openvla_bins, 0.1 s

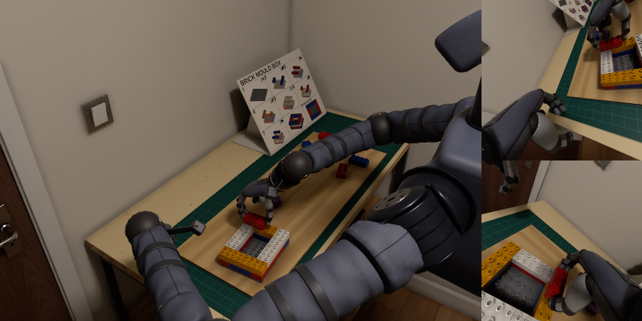R 41 156 1171, 0 85 53, -86 -27 44, 57, tips 15 10 124, 23 82 125, 6 83 125, -10 42 56, -22 41 51. L -175 238 1011, 4 83 55, 12 54 -83, 42, tips 15 -18 124, 23 -75 125, 7 -75 125, -10 -40 66, -21 -39 60. Camera 852, -4 -84 -55

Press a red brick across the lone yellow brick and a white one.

128 132 130 128 128 128 114 128 128 128 128 128 128 128 128 128 128 128 128 128 128 128 128 128 128 128 128 128 111 128 128 128 128 128 128 128 128 128 128 128 128 128 128 128
